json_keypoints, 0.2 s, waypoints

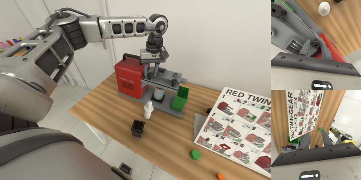R 380 -300 357, 0 1 -100, -91 -42 0, 38. L 501 138 240, 0 0 -100, -50 87 0, 37. Base. Head 26 45. Camera 113 36 512, 64 31 -71, 44 -90 0
{"right": {"points": [379.9, -300.4, 477.1, 406.2, -287.4, 357.2, 353.5, -312.0, 357.0]}, "left": {"points": [501.2, 138.3, 359.9, 486.9, 163.2, 239.9, 515.6, 113.4, 239.9]}, "base": [0.0, 0.0, 0.000], "head": [0.453, 0.785]}

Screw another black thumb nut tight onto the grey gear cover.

{"right": {"points": [380.4, -299.2, 477.6, 406.4, -286.3, 357.6, 354.0, -311.6, 357.6]}, "left": {"points": [500.6, 137.5, 360.0, 484.8, 165.1, 240.0, 516.2, 109.9, 240.0]}, "head": [0.451, 0.785]}
